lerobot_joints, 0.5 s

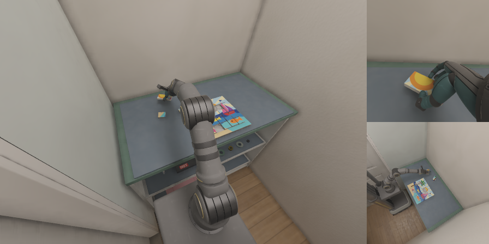R joints 7 39 -5 77 32 21 10, 685 -50 59, 28 44 -85, 83 -55 -1, 23, tips 14 14 91, 14 63 92, 6 37 54. Torso joints 473. Base. Camera 12 126 584, 61 -28 -74, -41 -91 0
{"j1.pos": 6.8, "j2.pos": 38.9, "j3.pos": -4.6, "j4.pos": 76.9, "j5.pos": 32.0, "j6.pos": 20.8, "j7.pos": 9.5, "grip.pos": 29, "thumb_x.pos": 13.7, "thumb_y.pos": 13.9, "thumb_z.pos": 91.0, "index_x.pos": 14.3, "index_y.pos": 63.3, "index_z.pos": 91.7, "middle_x.pos": 5.7, "middle_y.pos": 36.7, "middle_z.pos": 53.9, "t1.pos": 473.3, "forward.pos": 0.0, "left.pos": 0.0, "turn_left.pos": 0.0}

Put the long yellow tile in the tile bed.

{"j1.pos": 45.3, "j2.pos": 36.5, "j3.pos": 15.8, "j4.pos": 82.1, "j5.pos": 45.1, "j6.pos": 41.9, "j7.pos": -38.6, "grip.pos": 11, "thumb_x.pos": 14.2, "thumb_y.pos": 22.1, "thumb_z.pos": 88.8, "index_x.pos": 15.4, "index_y.pos": 54.7, "index_z.pos": 88.7, "middle_x.pos": 5.7, "middle_y.pos": 37.4, "middle_z.pos": 53.5, "t1.pos": 473.3, "forward.pos": 0.0, "left.pos": 0.1, "turn_left.pos": 0.0}
